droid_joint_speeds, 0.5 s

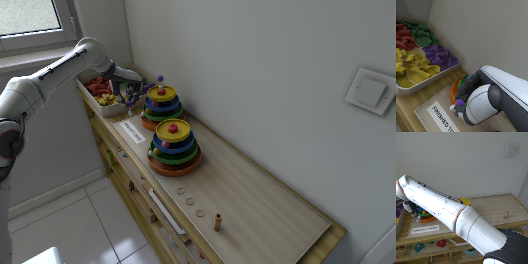R joints -43 27 62 -35 67 10, 626 480 140, 1 0 -100, 94 33 1, 16, tips 22 47 176, 34 82 178, 9 86 178, -14 60 80, -31 59 72. Torso joints 288. Base. Camera 315 -412 663, 49 62 -61, 79 -61 2

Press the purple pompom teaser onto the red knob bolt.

[0.32, -0.31, 0.19, 0.21, 0.06, -0.42, 0.99, 0.000, 0.000, 0.000, 0.000, 0.000, 0.000, 0.000, 0.000, 0.000, 0.000, 0.000, 0.000, 0.000, 0.000, 0.000, 0.000, 0.000, 0.000, 0.000]
